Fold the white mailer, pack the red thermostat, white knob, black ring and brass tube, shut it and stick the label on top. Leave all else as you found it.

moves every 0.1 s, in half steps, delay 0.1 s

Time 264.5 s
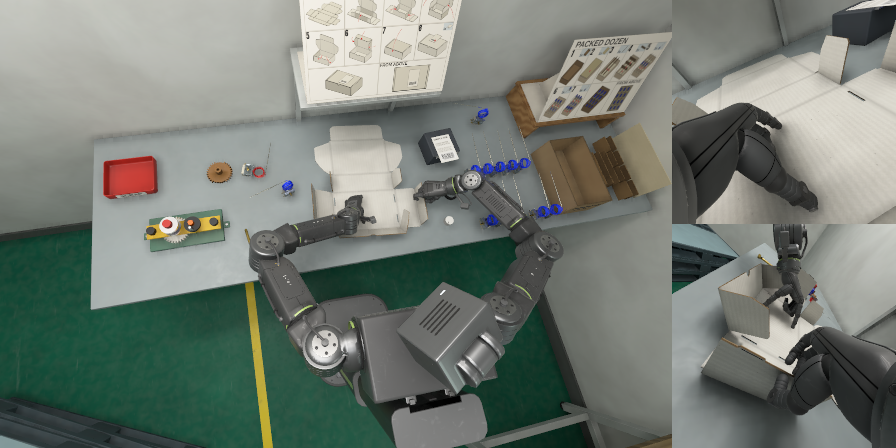C572 R610769358486599493401487507011t516525589i514561591m505536559r492534554l482533550e674712301 L555780352541591504508500400062t514512602i514412604m506463562r491466556l482467550e476714293

Rt498494501m500501503 Lt497488502
Rm500500504 Li497513502
Rm500500505
Lt497489502i497514503
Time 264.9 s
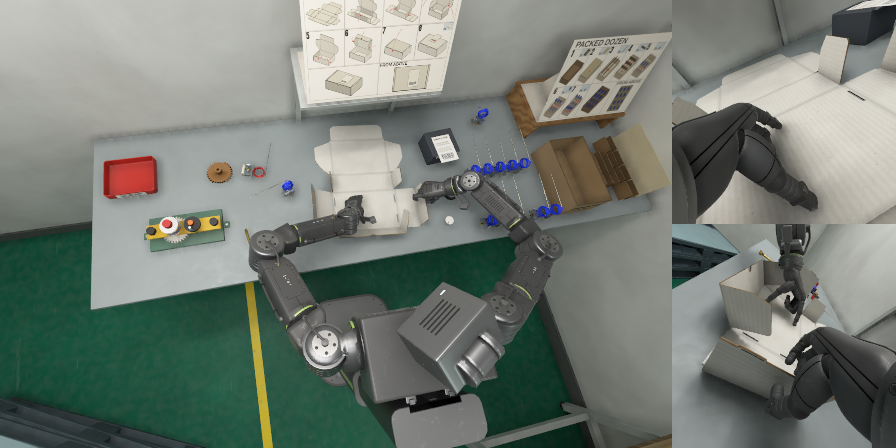C572 R610769358487599494401487507017t514518590i514561591m505536558r492534553l482533550e675712301 L555780352541591503507500400062t514511603i514411604m506463562r491466556l482467550e476714293

Rm500500506r500500504 Li497514503
hold
Rm499501507
Rt500505500i500495500m499501504r500500503 Li497514503
Rr500500502
Ri501495500
Rt501500500i500495500
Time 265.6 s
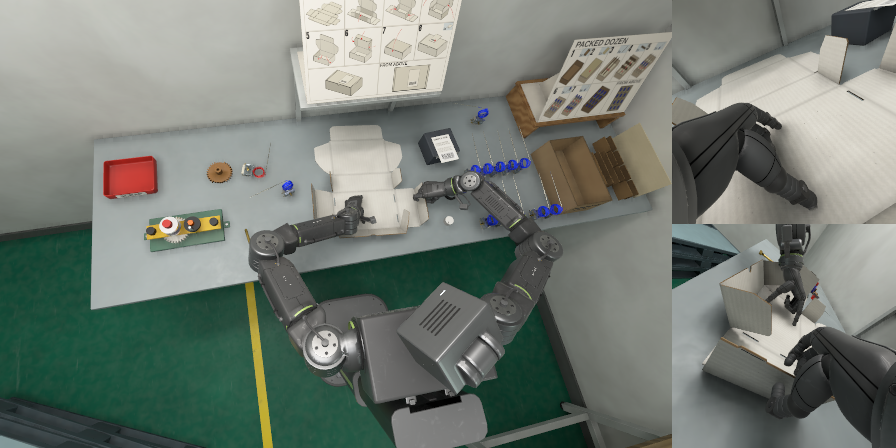C572 R610771358487599493401488507013t514521591i514557592m505537562r492534554l482533550e674713301 L555780352541591503507500400061t514511603i513412604m506463562r491466556l482467550e476714293

Rt500498500i500495500
Ri500495500 Li497513502
Ri501495500
Ri501495500
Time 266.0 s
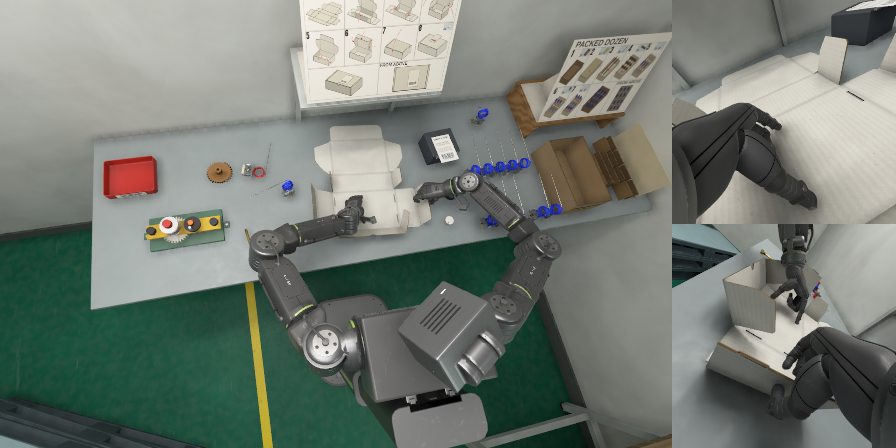C572 R610771358487599492401488507013t514519591i515552592m505537562r492534555l482533550e674713301 L555780352541591503507501400061t514511603i513412604m506463562r491466556l482467550e476714293

Ri500495500
Ri500495500
Ri500495500 Li498513503
Rt500503499i500498498
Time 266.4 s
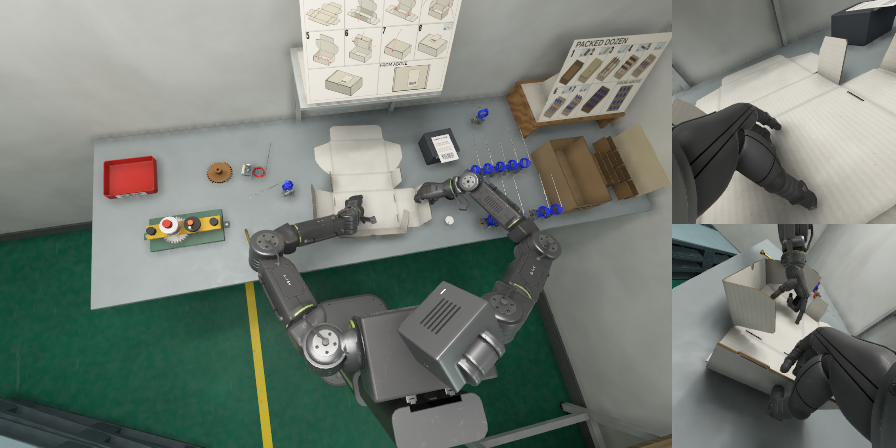C572 R610771358487599492401488507010t514518591i515546592m505537562r492534555l482533550e674713301 L555780352541591504507501400061t514511603i512412604m506463562r491466556l482467550e476714293

Rt501509497i502494495m500500498r500500498l500500499
Rt502515494i503489491m500500497l501500498
Rt502518493i503487491r500500497
Ri502492495m501500497l501500498
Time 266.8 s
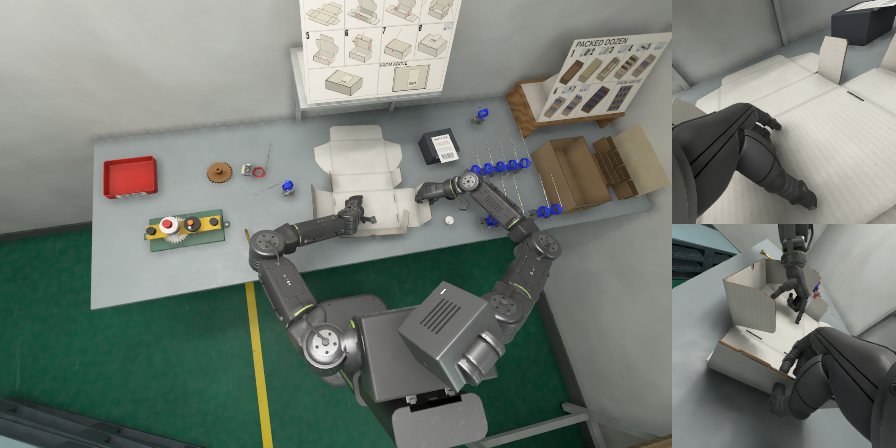C572 R611771358488599492401488506002t514523591i518537586m505537560r492534554l482533549e674713301 L555780352541591503507501400061t514511603i512412604m506463562r491466556l482467550e476714293

Rt502516492i501497500l500500498
Ri501497499m500500497r500500498
R492492500500502498500i501497498l500500498
R490482500499502496500t502515490i501496497m500500497l500500498
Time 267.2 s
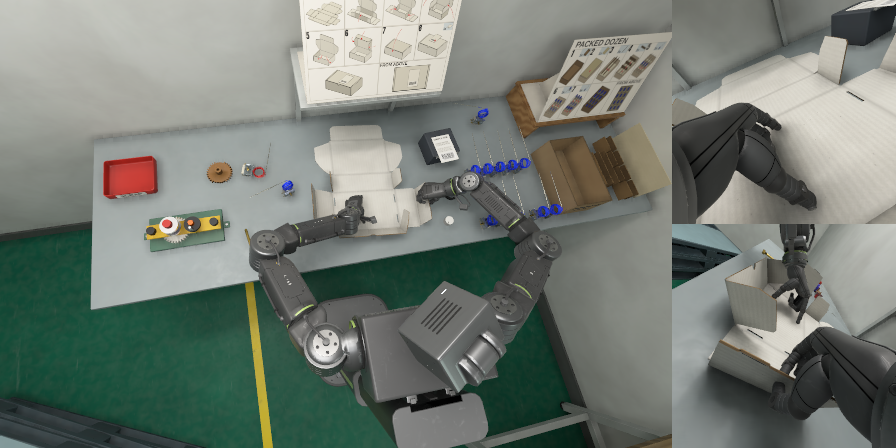C572 R611771358488599492401488506000t514524592i518535586m505537557r492535554l483534548e674713301 L555780352541591503507501400061t513511603i512412604m506463562r491466556l482467550e476714293

R486466501499502494500r500500498 Li499513502
R480454500499502492500m500500498l500500498
R469444498498502488500m500500498r500500498e499470515
R456436496499502486500m500501498l500500498e494464522 Lt497489502i499513503
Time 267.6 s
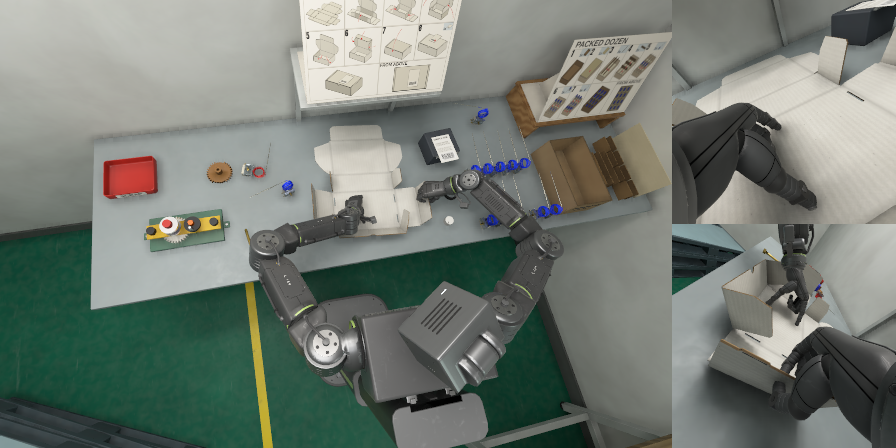C572 R609766358492599492400493506000t514524592i518536586m506537554r492536554l482534546e674709302 L555780352541591504507501400061t514511603i512412604m506463562r491466556l482467550e476714293

R442436495499502484500i501495496r499500498e481472530
R427440493499502482500l500500498e470478536
R417452491497502482500r500500498e459484542
R411466493497502482500r500500498l500501499e450488546
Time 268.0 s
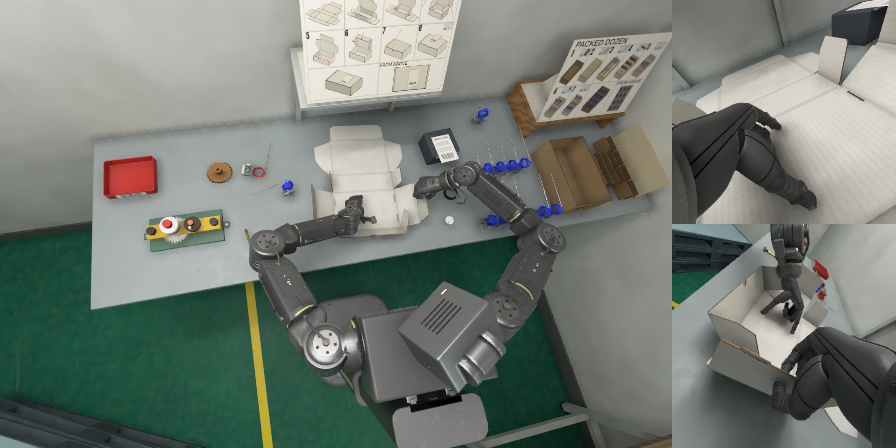C572 R601756356503600492400503506000t513524592i518536586m506538553r491537553l482534544e671705308 L555780352541591503507500400061t513511603i512412604m506463562r491466556l482467550e476714293

R426482494497502486500r500500498e456494537
R451494497r500500498e470496524 Li499513503
Lt497489502
R490504502r500500498
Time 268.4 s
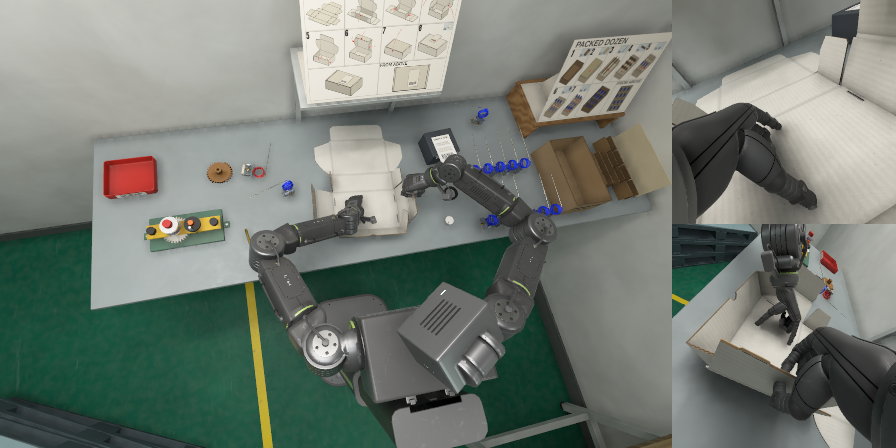C572 R591752355511599491401511505000t513525592i518536586m506539553r491539553l482535543e665704313 L555780352541591503507500400061t514511603i513412604m506463562r491466556l482467550e476714293

hold
hold
hold
hold
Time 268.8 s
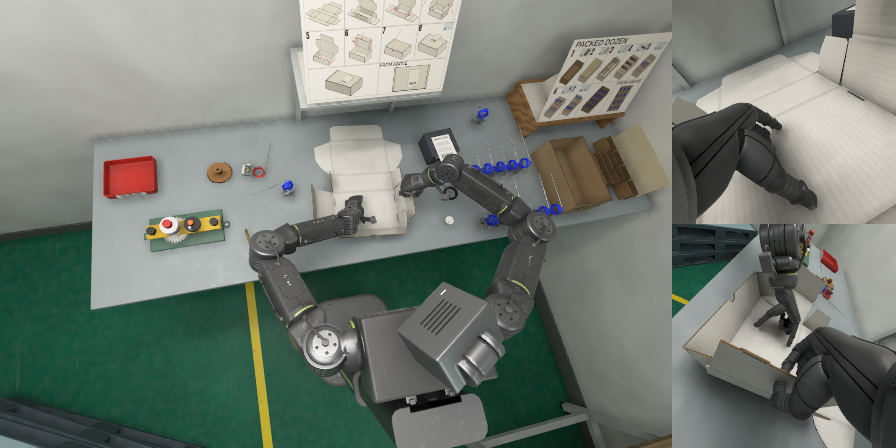C572 R590752355511599491401511506000t513525592i518537586m506539553r491539552l482535543e665703313 L555780352541591503507500400061t514511603i513412604m506463562r491466556l482467550e476714293

hold
R498504502t502512493i501495497
R498500502t501505498i500498499r500500499
R496482503t500499500i500500501r500499500
R496460503i500501501r500499500
R498438502t500498499i500502500r500500501
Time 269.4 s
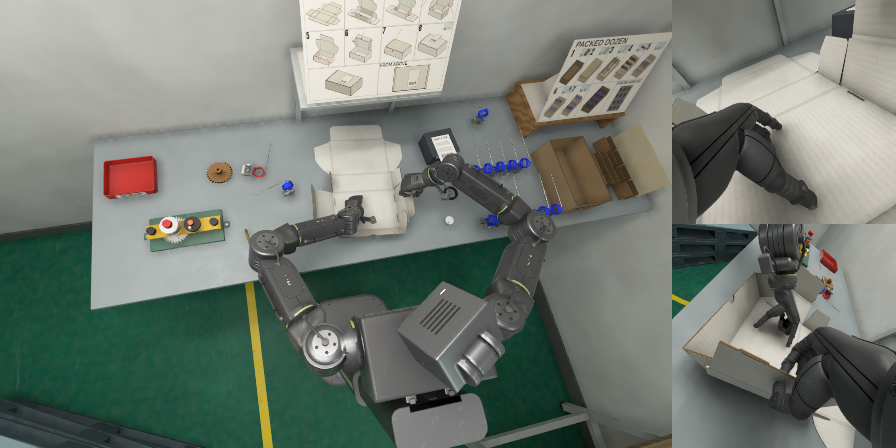C572 R590750355511599491401511506001t513523593i517536586m506538553r491539552l482535543e665703313 L555780352541591503507500400061t514511603i513412604m506463562r491466556l482467550e476714293

R497430507502500502500t500498499i500502500m500501500r500501500
R485448538509494504500t500496499i499504500m500500501r500501500 Lt496489502
R470472575518486507500t500493499i498515503m500499504r500499500l500499503
R464504600524480510500t500489500i497521504m500500505r500496502
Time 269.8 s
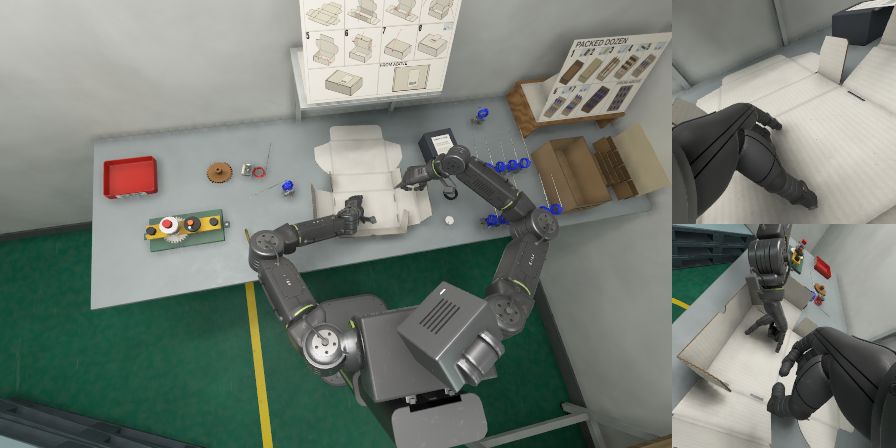C572 R588740361509600495400509504009t513519591i517543587m506538554r491539552l482535544e662700316 L555780352541591504508500400061t514511603i513412604m506463562r491466556l482467550e476714293

R470526608529478511500t498491500i497520504m500499506r500497501l500498505 Li498513502
R487554602531478512500t500496500m500499505l500500503
R505578593533478512500t500501499r500498502e459536512
R519594588532478510500t501503499m500500503l500500501e461540507
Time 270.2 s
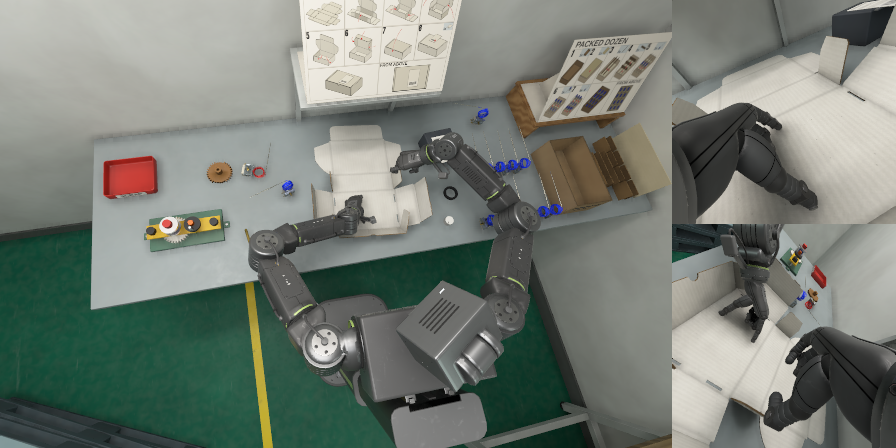C572 R585747378502599511400502492025t513511591i514563591m506537561r491536554l482534548e653704320 L555780352541591504508501400061t514511603i513412604m506463562r491466556l482467550e476714293

R523596579531478510500t501503499i500501500r500498502
R517570558523484506500
R510542531t500501500l500500501
hold
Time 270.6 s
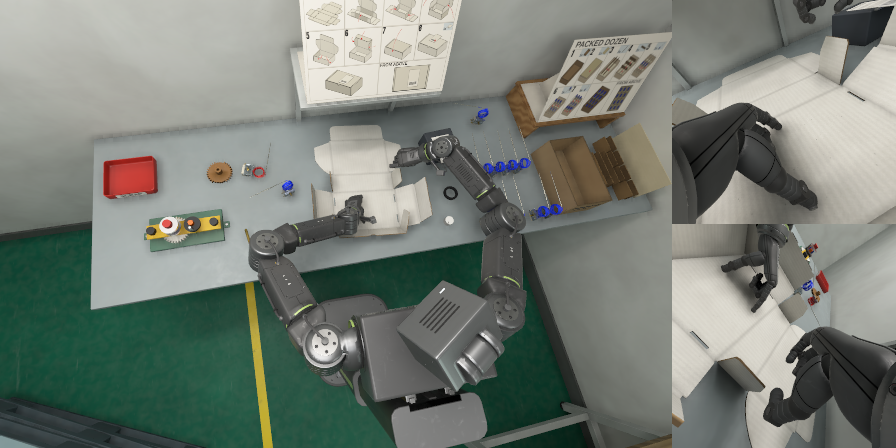C572 R587759389496597524402500482023t514515590i514564591m506537563r491534556l482533549e647710321 L555780352541591504507501400061t514512603i513412604m506463562r491466556l482467550e476714293

Li497513502
hold
hold
Lt496489502
Li498513503
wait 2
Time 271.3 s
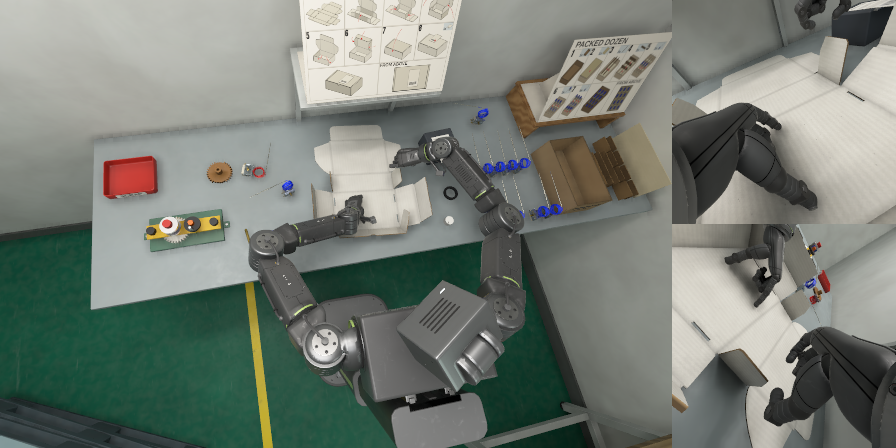C572 R588759389496597526402501482023t513515590i514564591m506537563r491534556l482534549e647710321 L555780352541591504507501400061t514511603i513412604m506463562r491466556l482467550e476714293

hold
hold
hold
hold
hold
hold
hold
hold
Lt495489502
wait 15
R500520502
R500538502
R500550500 Lt495490502
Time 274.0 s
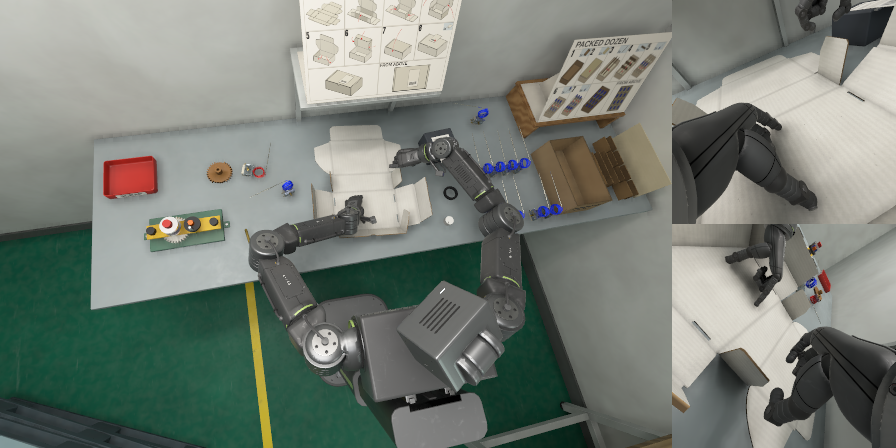C572 R588762389496597526402501482023t513515590i514564591m506537563r491534556l482534549e646711321 L555780352541591504507501400061t514511603i513412604m506463562r491466556l482467550e476714293

R500550500
R500542500500498500500
R500536500
R500524500 Li498512502
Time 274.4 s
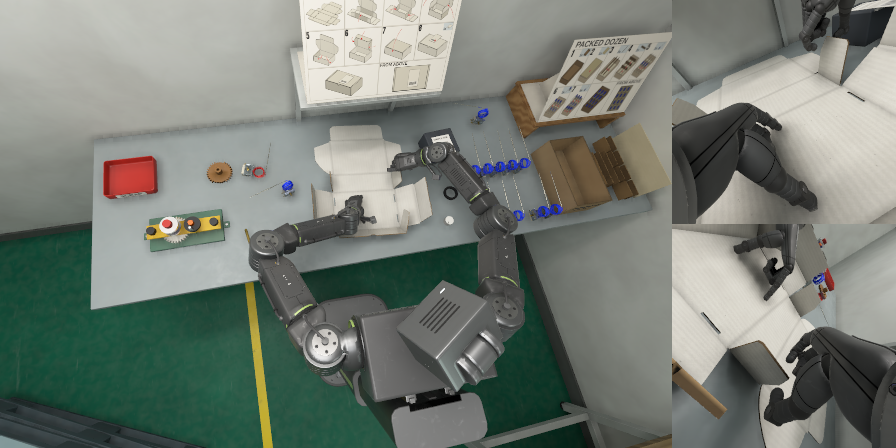C572 R588769389496597525402500481023t513515590i514564591m506537563r491534556l482534549e644714320 L555780352541591504508501400061t514512603i513413604m506463562r491466556l482467550e476714293

hold
hold
hold
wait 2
Lt496490502
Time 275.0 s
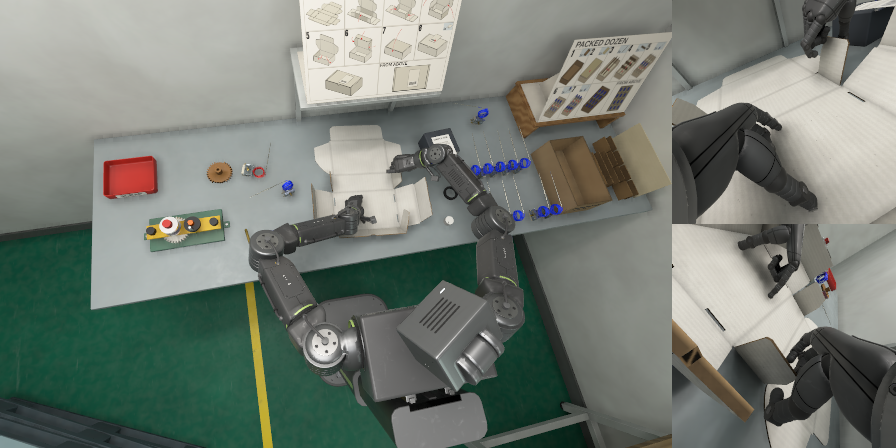C572 R588771389496597526402501481023t513515590i514564591m506537563r491534556l482534549e644715320 L555780352541591504508501400061t514512603i513413604m506463562r491466556l482467550e476714293

hold
Rt500503500i500496500l501499501
Rt501504500i501495500
hold
Rt501503500i501495500 Lt496491501
Rt500503500i500495500
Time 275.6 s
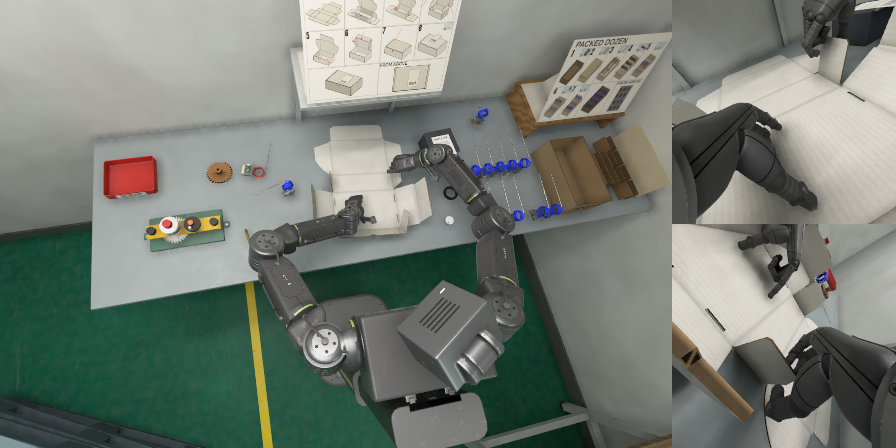C572 R588771389496597526402501481017t514518590i514559591m506537563r491534556l482533550e644715320 L555780352541591504508501400061t514512603i513413604m506463562r491466556l482467550e476714293

Ri500495500
Rt500503500i500495500 Lt496492501
Rt501503500i501495500 Lt496493501
Rt501503500i501495500
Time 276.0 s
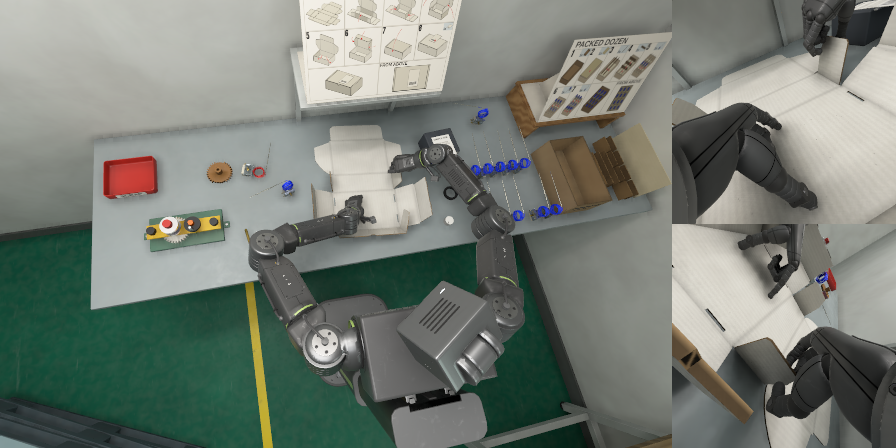C572 R588770389496597526402501481009t514522590i515552592m506537563r491534556l482533550e644715320 L555780352541591503507500400061t514512603i513412604m506463562r491466556l482467550e476714293

Rt500504500i500495500 Lt496494501
Rt500504500i500495500 Lt496494500
Rt500504500i501495500
Rt500503500i501495500
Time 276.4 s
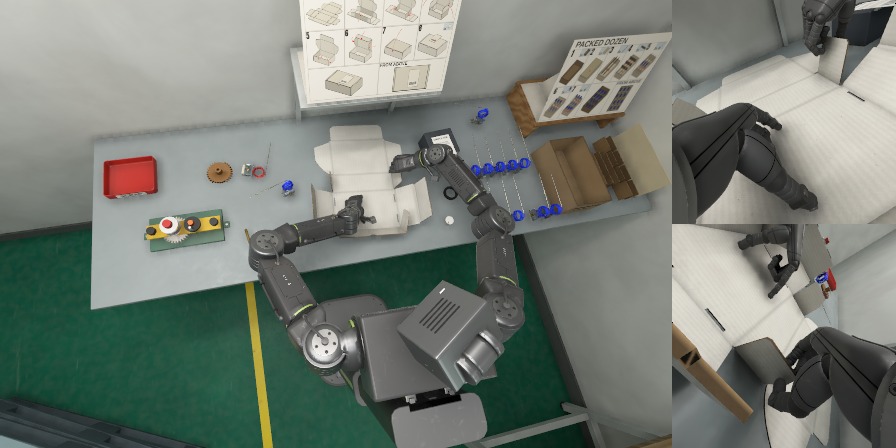C572 R588770389496597526402501481002t515527591i516546592m506537563r491534556l482533550e644715320 L555780352541591504507501400062t514512602i513412604m506463562r491466556l482467550e476714293

Rt500504500
Rt500504500
Rt500501499i500499499
Rt501507496i501492495m500500498r500500498l500500499
Rt502513492i503486490m500500497l500500498 Lt496493501
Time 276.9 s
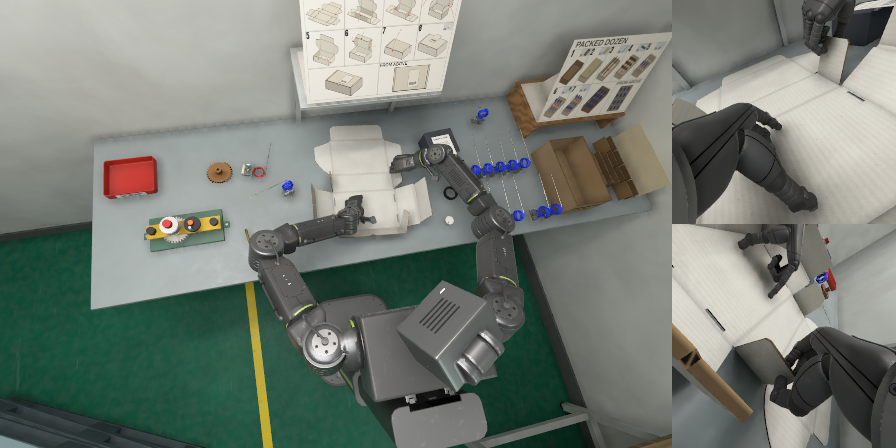C572 R588770389496597526402501481000t515529591i516543592m506537563r491534556l482533550e644715320 L555780352541591504507501400062t514512602i513412604m506463562r491466556l482467550e476714293

R502500500t502517489i503483486r500500497l501500498
R503496493500502500500i503484487m500500497l501500498 Lt496492502
R502490489500504500500t502518489i504483486r500500498l501500498
R503486483500504500500m500500497r500500498l500500498
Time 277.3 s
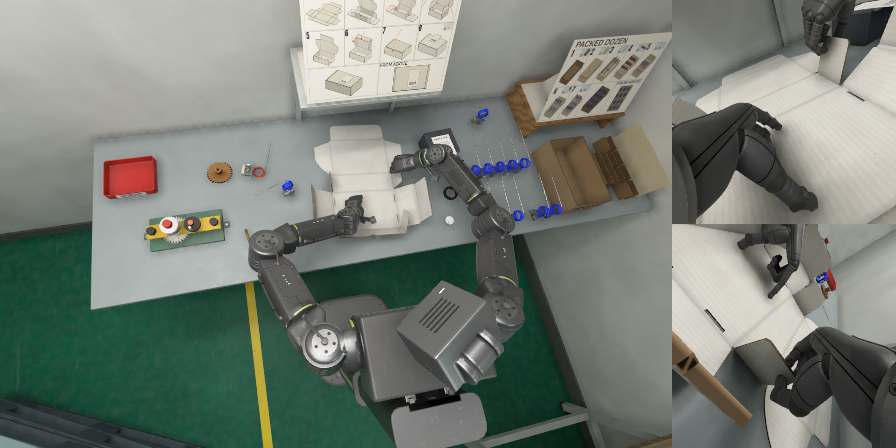C572 R587770389495597525402500481000t515530590i516542591m506537559r491534553l483533548e644715320 L555780352541591504507501400062t514513602i513413604m506463562r491466556l482467550e476714293

R504484477500506500500r500500498l500500498 Lt496491502
R502480467500508500500m500500497r500500498l500500498
R502480457500510500500e552488482
R502482449498510500500m500500498r500500498l500501498
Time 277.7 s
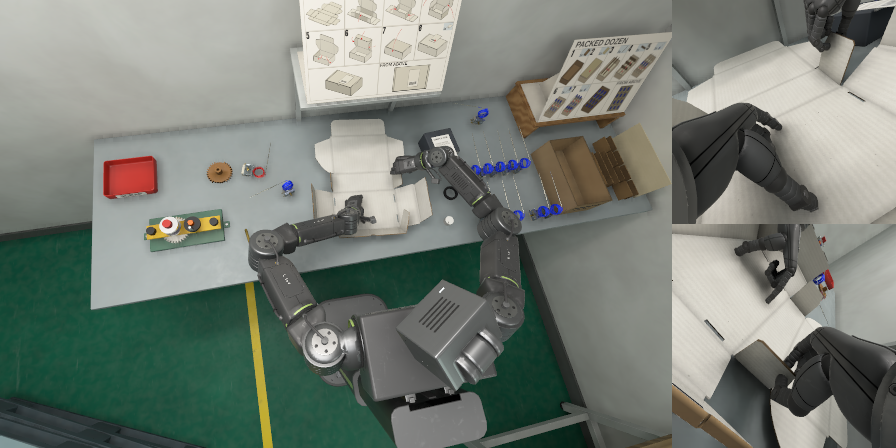C572 R587767385496596526401500485000t515531590i516543592m506537556r492533551l482533545e651714317 L555780352541591504507501400062t514513602i513413604m506463562r491466556l482467550e476714293

R504488444498510500500m500500498r500501498
R503494442498510500500
R503502442498510500500
R502508445498512500500m500501499r500501499l500501499
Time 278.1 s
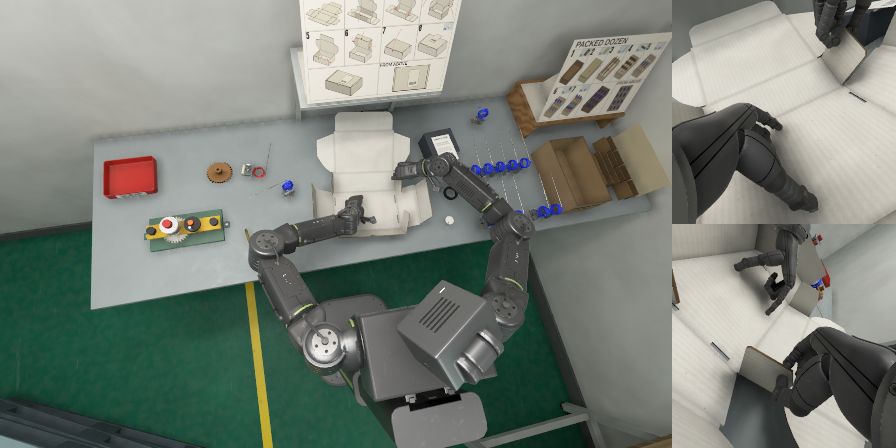C572 R588765377498596526400500491000t513531590i516543592m506537554r492534549l482534544e660713313 L555780352541591504507501400062t514513602i514413604m506463562r491466556l482467550e476714293

R502516447498512500500
R502522449498510500500 Lt496491501
R501526453498508498500
R500522467498506498500r500501499 Li497512502
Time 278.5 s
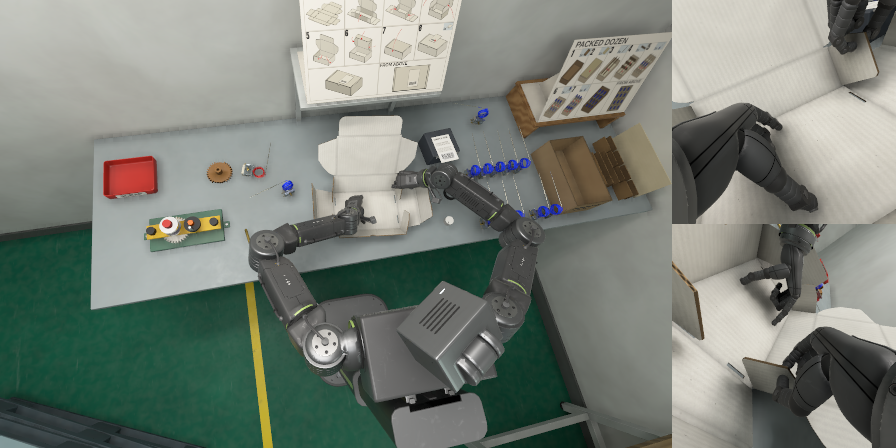C572 R588766368499596526400499498000t513531590i516543592m506538553r492535548l482535543e665713310 L555780352541591504507501400062t514513602i514413604m506463562r491466556l482467550e476714293

Li496512502
R501512494
hold
hold
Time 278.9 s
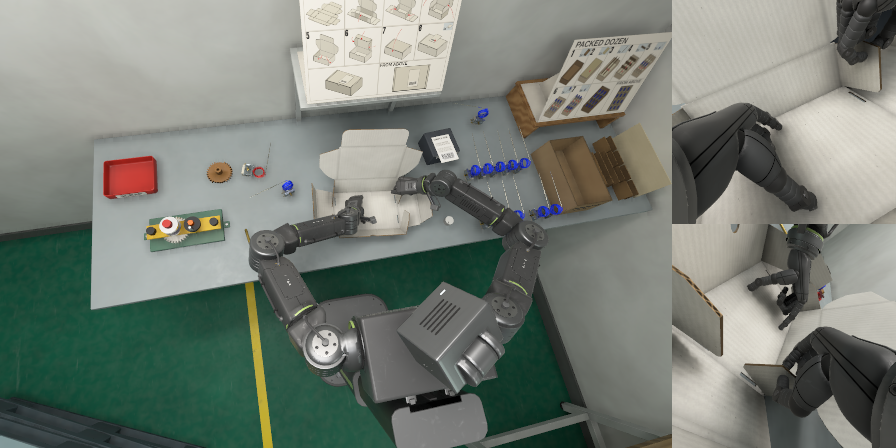C572 R588767365500597526400500500000t513531590i516543592m506538553r492536547l482535543e666713309 L555780352541591503507501400061t514512602i513413604m506463562r491466556l482467550e476714293

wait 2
Rt505516490
Li496512502
L497498496505500503500
R500508500500500500500 L493464493516504507500
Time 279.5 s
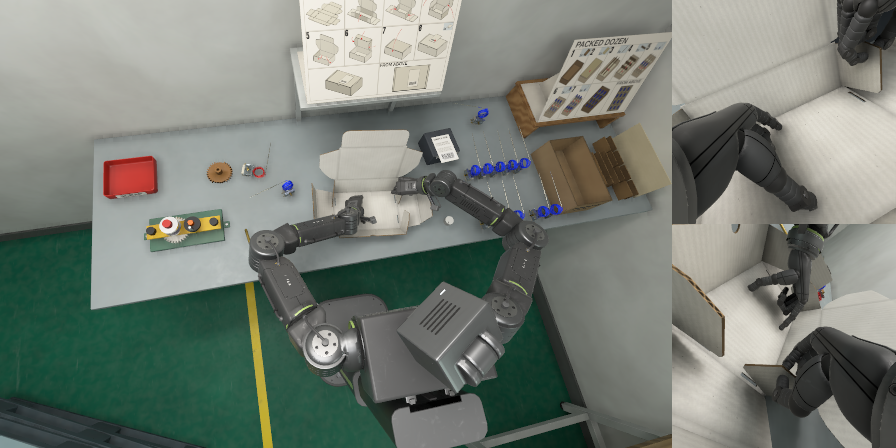C572 R588768365500597526400500500000t513531590i516542591m506538553r492536547l482535543e666713309 L555780351541591504507501400060t514511602i512414604m506463562r491466556l482467550e476714293

L488430490525506512500e471476489
L488400488531508512500t498499501i500499500e466460490
L487388484533510514500t501504501i502490499e466452490
R502508498 L489388484533510514500t502505500i503488498e466450490
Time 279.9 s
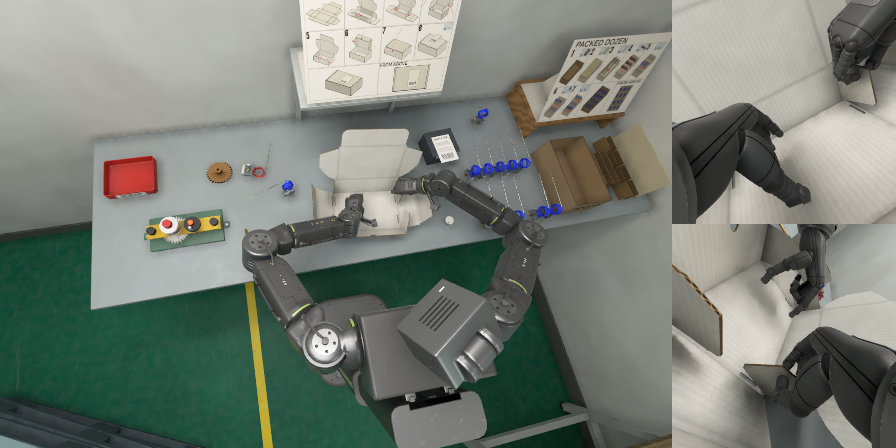C572 R588768365500597526400500500000t514530590i516542591m506538553r492536547l482535543e666713308 L553767350535592516502516401053t510507604i510420606m506463562r491466556l482467550e471709292

L490412488527508511500t502504500
L495446493
hold
Li500499500
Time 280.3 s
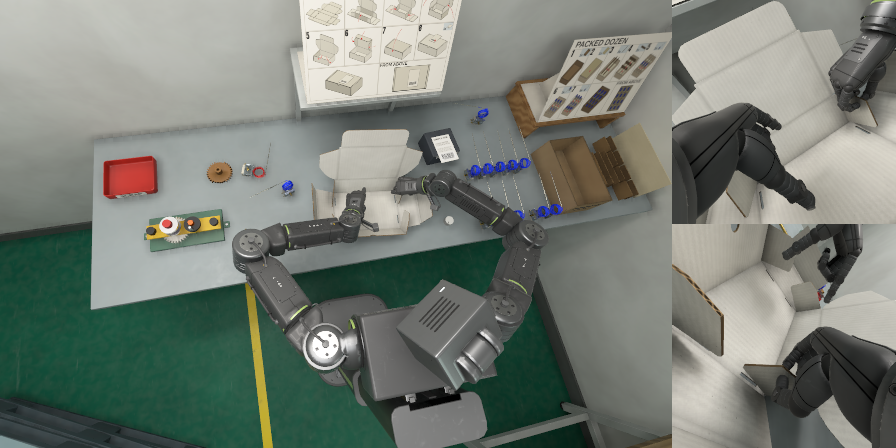C572 R588768365500597526400500500000t514530590i516542591m506538553r492536547l482535543e666713308 L552755349531591525498527404060t512510603i513412604m506463562r491466556l482467550e468704291

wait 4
L500500498
hold
hold
L500500498
hold
hold
hold
Re496496503 L500496498
R502510500e494490503 L500486498e500488500
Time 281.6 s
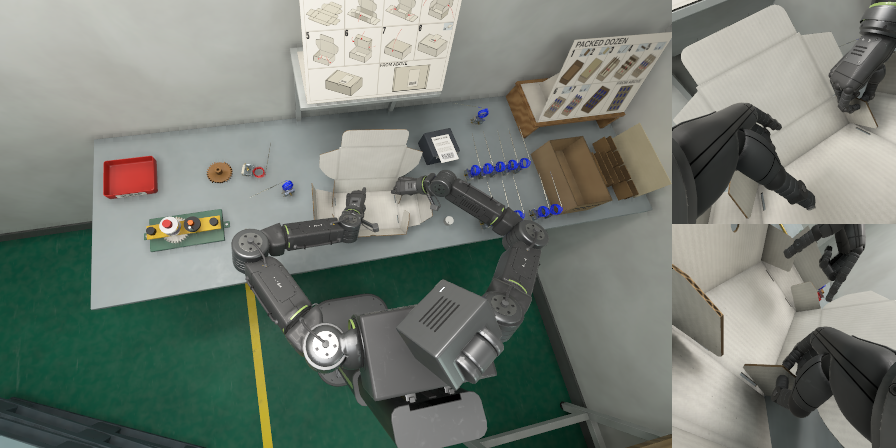C572 R588768365500597526400500500000t514530590i516542591m506538553r492536547l482535543e666713309 L552755349531591525498528404060t512510603i513412604m506463562r491466556l482467550e468704290

Re492486501 L500476498e500476500
Re490482500 L500466500e500466500
Re487480498 L500460500e500458500
Rt505517490i504484488e485478499 L502454500e500454500
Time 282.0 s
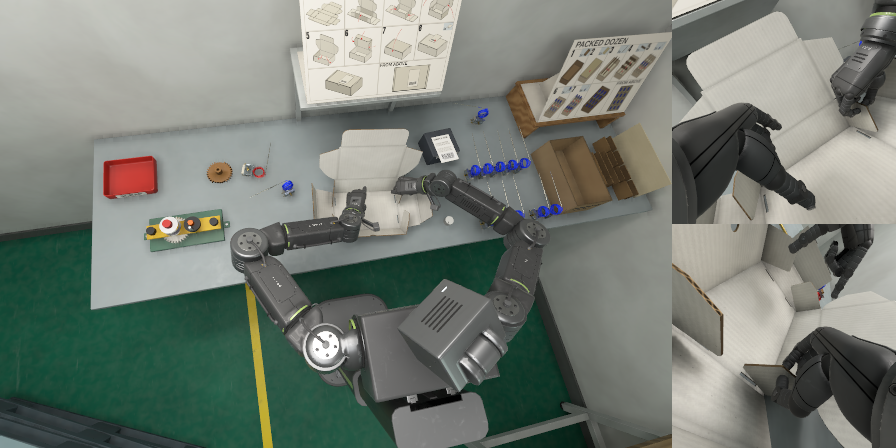C572 R588768365500597526400500500000t514530590i516542591m506538553r492536547l482535543e665709309 L551751349531591526498528404060t512510603i513412604m506463562r491466556l482467550e468699290

Re485478499 L502454500e500454500
R502508498e485478499 L500456500e500456500
Re488482500 L500462500e500462500
Re488486500 L500470498e500470500
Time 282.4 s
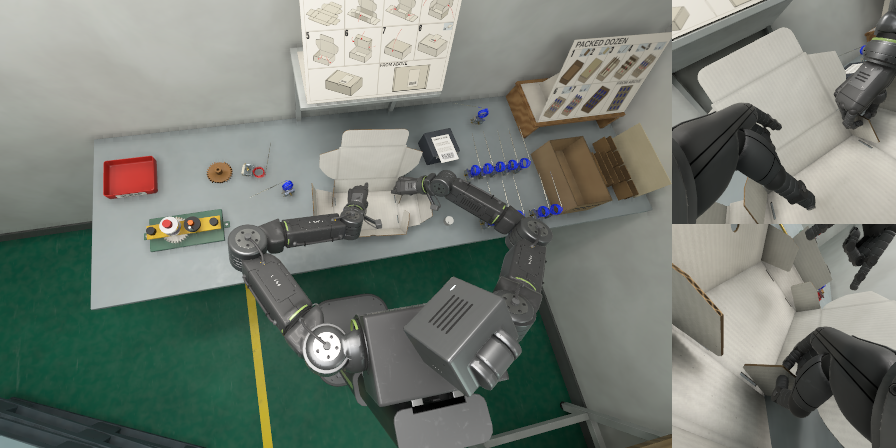C572 R588768365500597526400500500000t514530590i516542591m506538553r492536547l482535543e664705308 L552743349532591525498528404060t512510603i513412604m506463562r491466556l482467550e468692290

L500482498
hold
hold
hold
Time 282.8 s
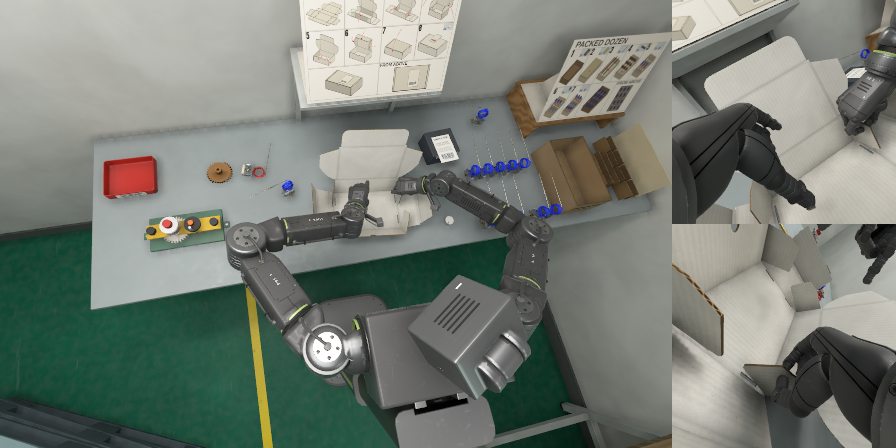C572 R588768365500597526400500500000t514530590i516542591m506538553r492536547l482535543e663704308 L551741349531591525498528404060t512510603i513412604m506463562r491466556l482467550e468690290

hold
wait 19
L461502479506502497500
L421506460511504492500
L389510444514504489500e407508385
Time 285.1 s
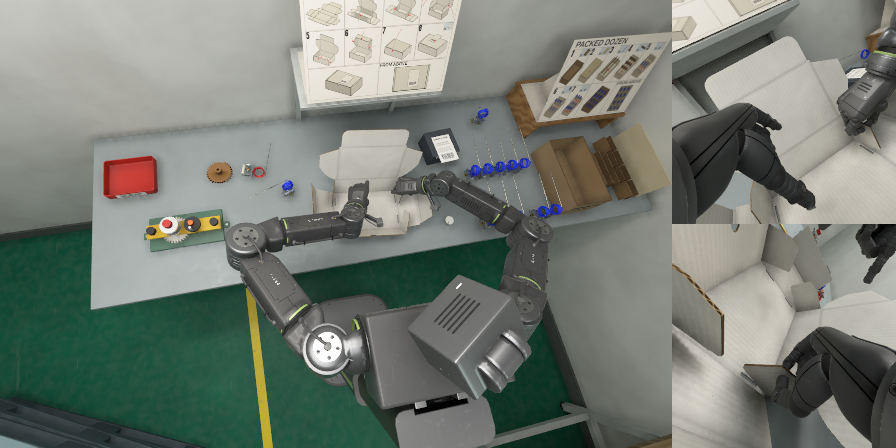C572 R588768365499597526400499500000t514530590i516542591m506538553r492536547l482535543e663704308 L549741348532591527497529404060t512510603i513412604m506463562r491466556l482467550e463691285

L378512438516506489500e408500369
L376512436515508491500
L378512436509510494500
L380510437502516498500
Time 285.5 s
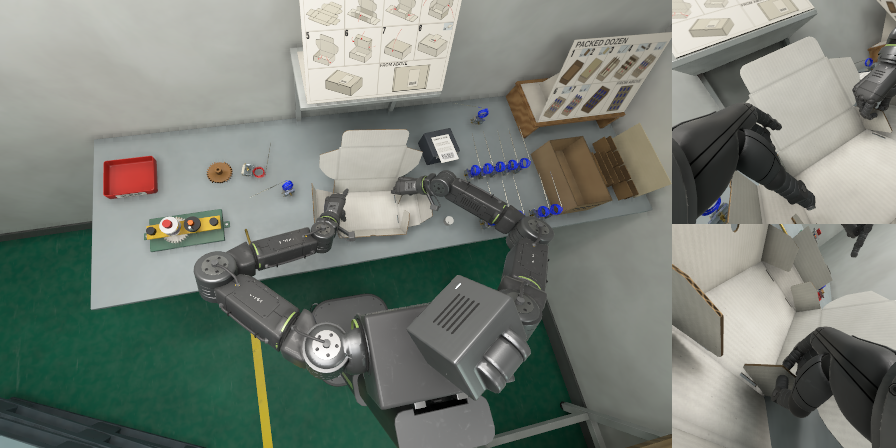C572 R588768365500597526400500500000t514530590i516542591m506538553r492536547l482535543e663704308 L529742338539586533496537407060t512510603i513412604m506463562r491466556l482467550e448690263

L382512437494520503500
Rt506518490 L381518443491522506500
L387522452491518504500
L421518468492512501500
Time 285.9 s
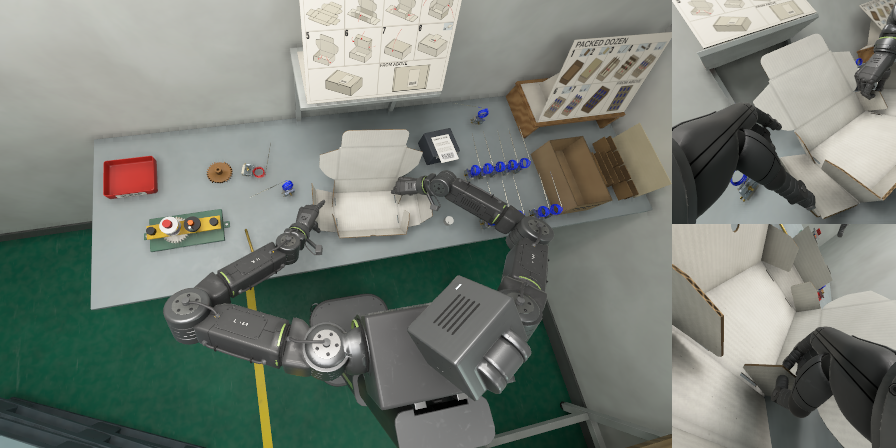C572 R588768365500596526400500500000t514530590i516542591m506538553r492536547l482535543e663704308 L509745328541587527486535407060t512510603i513412604m506463562r491466556l482467550e441683244

L458510484496506501500
hold
hold
hold
